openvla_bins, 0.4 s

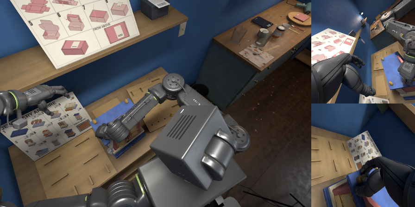R -245 169 758, -2 47 88, -94 -30 13, 39, tips 13 11 104, 21 62 105, 5 64 105, -9 35 51, -18 33 46. L -346 2 549, 5 39 92, -49 81 -32, 66, tips 13 0 105, 20 -78 106, 5 -79 105, -8 -33 55, -18 -33 50. Base. Camera 1069, 4 -53 -85

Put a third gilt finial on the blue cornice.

128 124 121 128 128 128 135 128 133 129 127 130 129 129 128 128 128 127 130 128 128 129 128 128 128 128 128 128 209 128 128 128 128 128 128 128 128 128 128 128 128 128 128 128 128 128 128
